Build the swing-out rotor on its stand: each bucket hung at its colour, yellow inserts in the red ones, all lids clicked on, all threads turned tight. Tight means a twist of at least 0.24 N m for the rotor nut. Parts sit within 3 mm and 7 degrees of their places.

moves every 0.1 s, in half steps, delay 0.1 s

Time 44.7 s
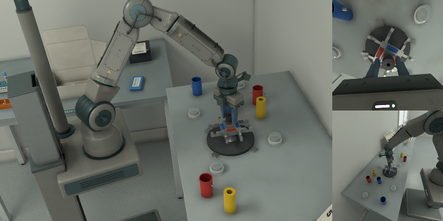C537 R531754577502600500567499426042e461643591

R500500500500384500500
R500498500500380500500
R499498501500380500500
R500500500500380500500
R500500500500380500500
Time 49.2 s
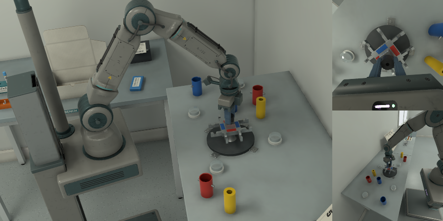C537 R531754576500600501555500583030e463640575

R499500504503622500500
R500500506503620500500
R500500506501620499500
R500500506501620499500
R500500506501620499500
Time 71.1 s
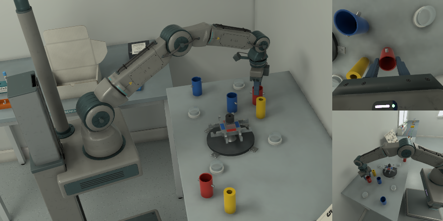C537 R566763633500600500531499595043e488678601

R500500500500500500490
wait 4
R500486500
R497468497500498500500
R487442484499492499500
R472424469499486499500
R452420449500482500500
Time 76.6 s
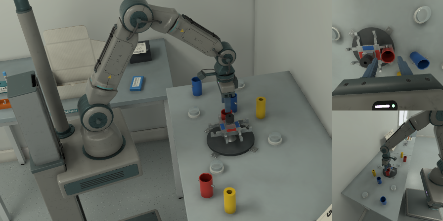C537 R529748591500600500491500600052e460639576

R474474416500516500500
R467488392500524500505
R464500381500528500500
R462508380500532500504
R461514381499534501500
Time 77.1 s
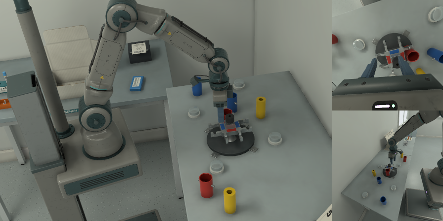C537 R522743566500600500510499599061e451633568

R461518381499534501500
R462520380500534500500
R464522381500534500500
R462524382499532501500
R462524385497530500500
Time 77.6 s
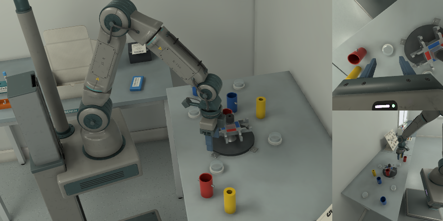C537 R512748535500600501540499592061e449632559

R464524390499524499500
R468522399500518500500
R478518426500512500500
R487510456
R493504482497502500500
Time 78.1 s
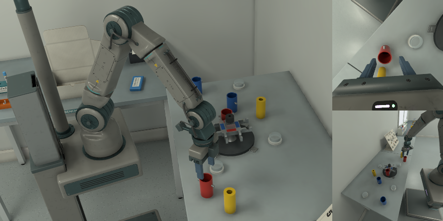C537 R504754511500600501556499583061e453635550

hold
R500500500
R500500500500500500500
R500504500
R501520501500502500500
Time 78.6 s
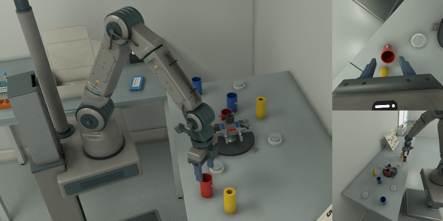C537 R504754509500600499556500583061e454635549

R500536503500504500500
R500540503501504501500
R500532500
R500522500
R500512500
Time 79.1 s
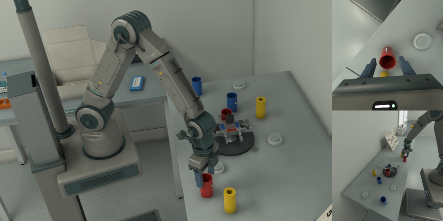C537 R504762510500600500558500581061e459638548

hold
hold
R500500500500500500460
R500500500500500500460
R500500500500500500460
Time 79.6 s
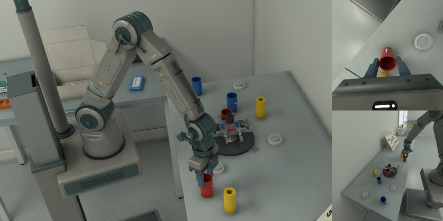C537 R504763510500600500558500582046e459639547

R500500500500500500490
R500500500500500500490
R500500500500500500490
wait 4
R501484501
R503466506500496500500
R513442521499488499500
R524426541500478500500
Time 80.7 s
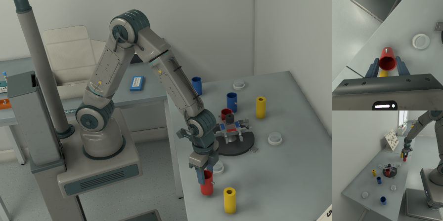C537 R504759510500600500556500583043e457637548

R538426567500468500500
R548438588500460500500
R558452601500456500500
R560466606500454500500
R563478609501454499500
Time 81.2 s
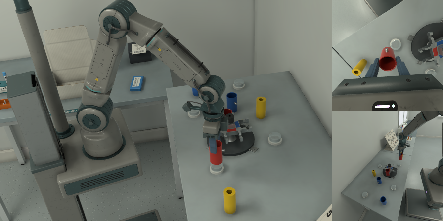C537 R516742531500600499527501596043e449632556

R562488611503456500500
R558496604500462500500
R552502592500470500500
R539504568501482499500
R525504543501490499500
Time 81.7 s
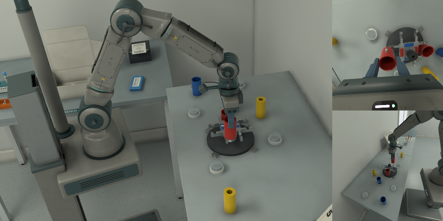C537 R530741557500600500493500600043e455635564

R511502520
hold
hold
hold
hold
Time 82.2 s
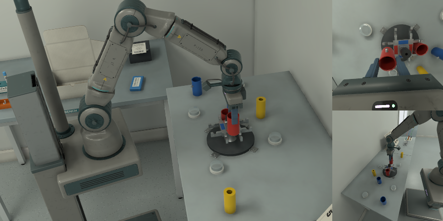C537 R533741561501600500490500599043e458636565

R499508499499500501500
R499516499
R500524500499498501500
R500526500
R500530500
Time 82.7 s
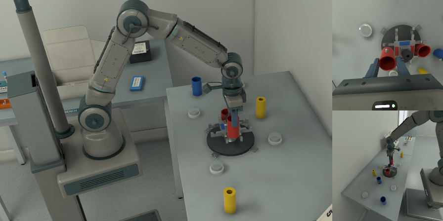C537 R532745561500600499489501599043e459637565

R500534500
R500534500
R499534499
R500534500
R500532500
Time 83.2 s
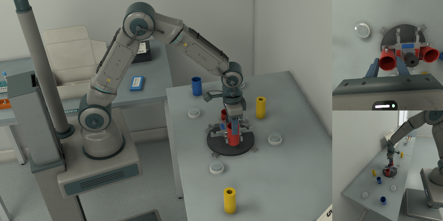C537 R532754561500600499489501599043e464640566

R500526500
R500518500
R499514501
R499512501
hold
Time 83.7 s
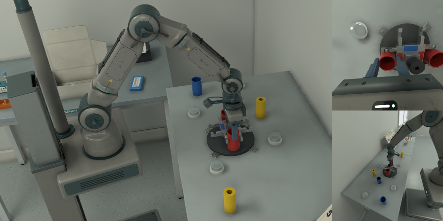C537 R532760561500600499489501599043e467642566

hold
R500502500500500500510
R500502500500500500509
hold
hold
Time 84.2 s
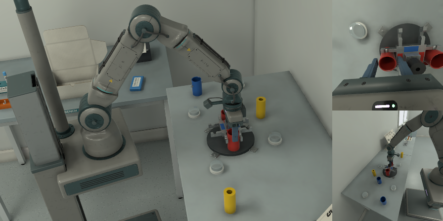C537 R532760561500600499489501599052e468643566

hold
hold
R500494500
R500488500
R500476500
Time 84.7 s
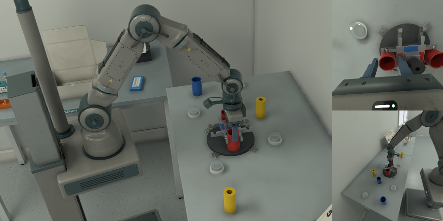C537 R532760561500600499489501599052e467642566

R500466500
R500456500
R500450500
R500454506500492500500
R501462513500484500500
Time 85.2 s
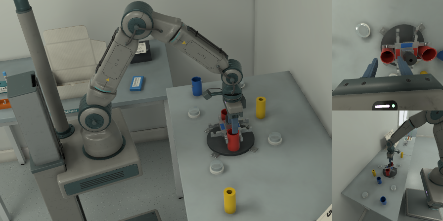C537 R532749561500600499489501599052e462639566

R503474525500478500500
R505482540500472500500
R505490554500462500500
R507498564500450500504
R507504569500440500500
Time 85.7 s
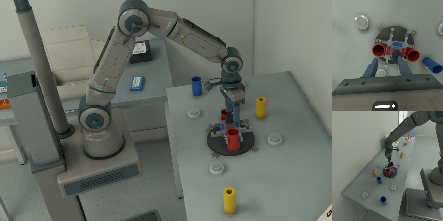C537 R533744571500600499462501593054e460637567

R508506574500432500503
R508508574501428501500
R507512572501424501500
R507514572500424500500
R507514572501424499500
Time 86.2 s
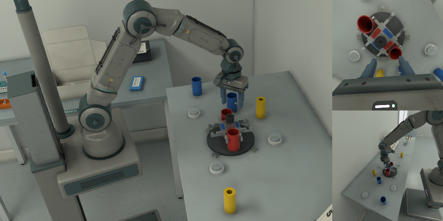C537 R535746590500600499414500551059e463640570

R507514572501424499500
R508516571500426500503
R507518572500430500500
R507518572500436500500
R507516566501446499500
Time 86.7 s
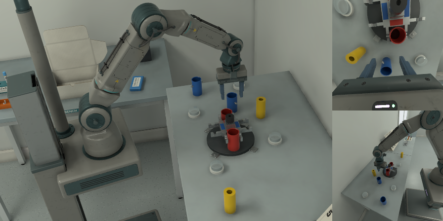C537 R537750609500600499401500487062e470645574

R507516558501456501500
R504514550501468501500
R505510540500478500500
R503506525501486499500
R501504516
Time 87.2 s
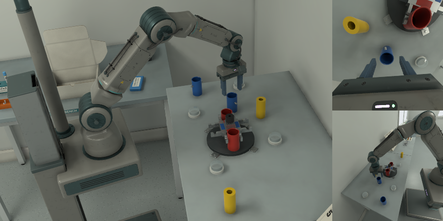C537 R538754622500600500410499456062e476651578

R501502507500498500500
hold
hold
hold
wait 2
R499520499500496500500
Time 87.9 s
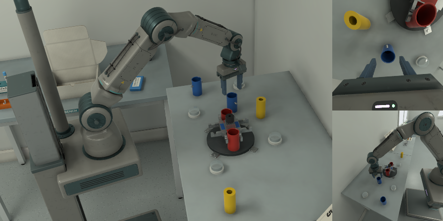C537 R539754624500600500411500454062e477652579

R497538497500492500500
R499542496
R499532499
R499522499
R500512500
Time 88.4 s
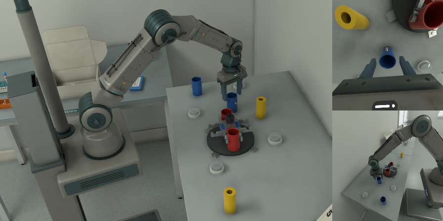C537 R538762623499600500413499451062e479655580

hold
hold
R500500500500500500460
R500500500500500500460
R500500500500500500460
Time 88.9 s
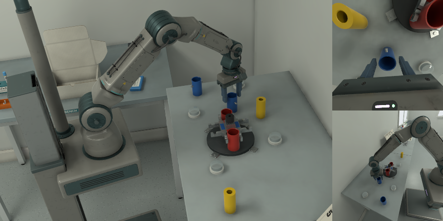C537 R538763623500600500413500451044e480655580

R500500500501500499490
R500500500501500499490
R500500500500500500490
hold
hold
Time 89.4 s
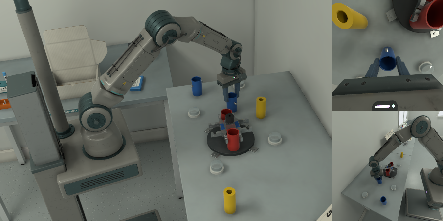C537 R538763623500600500413500451043e480655580

hold
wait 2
R499484499500502500500
R500464494500504500500
R504434476500510500500
R509414455500516500500
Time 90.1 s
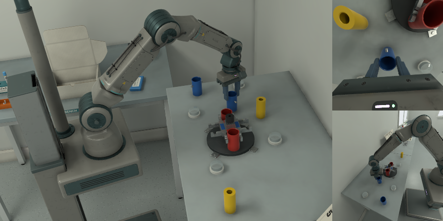C537 R538760623500600500412500452043e478654579

R513412425500524500500
R516422402500530500500
R520442387500532500500
R522462380500532500500
R520488381500528500500
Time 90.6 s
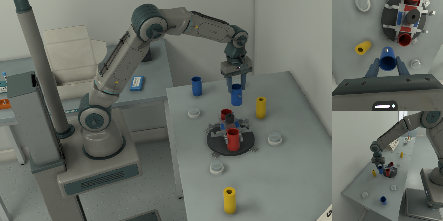C537 R541741606500600500405500470043e470644569

R519506391500522500500
R515514421500514500500
R509516452
R504510479497502500500
hold
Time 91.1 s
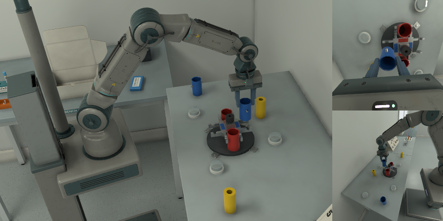C537 R546741579500600501401500490043e469644560

R500500500500500500500
hold
hold
R500506503
R500516503499502501500
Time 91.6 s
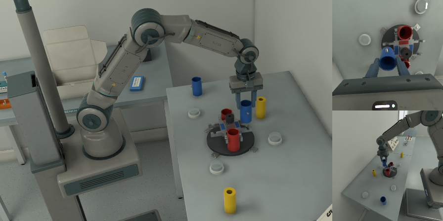C537 R546741578500600500400500490043e470644560

R499524501
R500526500
R499530499
R499534499
R500536500
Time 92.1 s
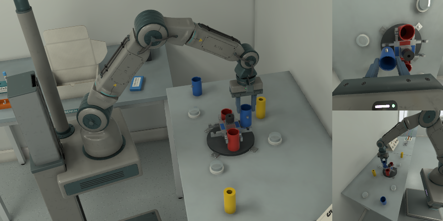C537 R546746578499600499400499491043e472646561

R500534500
R500534500
R500532500
R500526500
R500520500
